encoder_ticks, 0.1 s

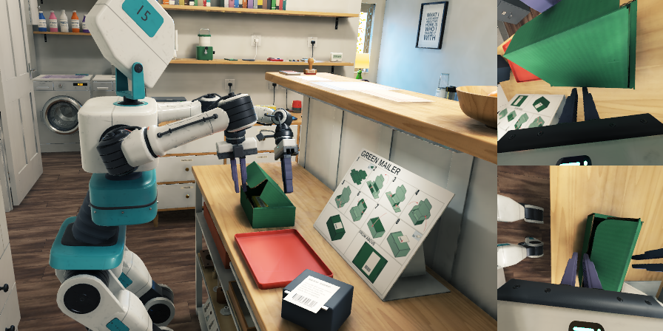R joints 111 9 -103 99 102 -78 -2, 415 20 900, 12 0 -99, 99 -3 12, 14. L joints 94 19 -96 61 -62 69 36, 584 17 887, 0 -48 -88, 2 88 -48, 13. Torso joints 280. Base. Camera 132 -1316 1400, 22 93 -29, 98 -22 3
3309,2155,880,3175,3208,1161,2029,14,3121,2268,951,2747,1347,2839,2455,13,280,0,0,2048

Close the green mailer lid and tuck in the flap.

3352,2160,900,3239,3242,1155,2083,14,3116,2266,948,2747,1346,2840,2455,14,280,0,0,2048
